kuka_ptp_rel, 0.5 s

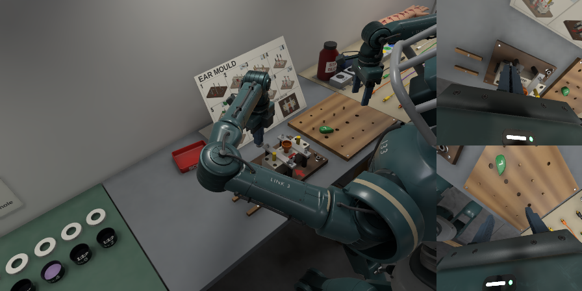R joints 143 54 -122 121 -59 88 1, 352 -228 144, 0 0 -100, 83 -56 0, 66. L joints 112 36 -98 99 108 -92 72, 453 140 109, 0 -2 -100, 19 -98 2, 3. Torso joints 304. Base. Camera -76 621 751, 63 -39 -67, -60 -79 -10

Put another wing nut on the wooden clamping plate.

R: PTP_REL {A1 0.02, A2 0.06, A3 -0.01, A4 0.10, A5 -0.04, A6 -0.03, A7 0.05}
L: PTP_REL {A1 -6.87, A2 3.24, A3 -3.25, A4 3.08, A5 -7.32, A6 6.22, A7 -10.27}
L: GRIP(0.0)
